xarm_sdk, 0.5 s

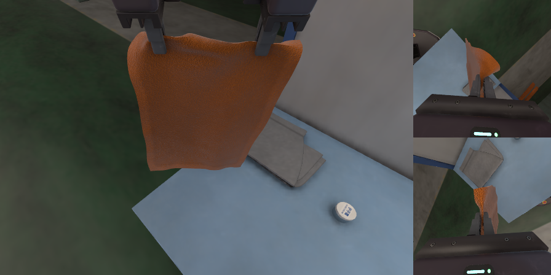R 465 -85 497, 34 0 -94, -94 -1 -34, 6. L 469 81 498, 33 0 -94, 94 0 33, 7. Base. Head 0 49. Camera 136 5 647, 65 0 -76, 0 -100 0
right.set_servo_cartesian([465.1, -84.8, 497.1, -160.1, -0.3, -89.2])
right.set_gripper_position(46)
left.set_servo_cartesian([469.3, 81.5, 497.8, 160.4, -0.1, 89.9])
left.set_gripper_position(51)
base.move(0.0, 0.0, 0.0)
head.move(0.1, 48.8)

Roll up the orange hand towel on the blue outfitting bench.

right.set_servo_cartesian([464.9, -86.5, 497.2, -160.1, -0.2, -89.2])
right.set_gripper_position(57)
left.set_servo_cartesian([469.2, 80.0, 498.1, 160.4, -0.3, 89.9])
left.set_gripper_position(59)
base.move(-89.8, -88.4, -12.5)
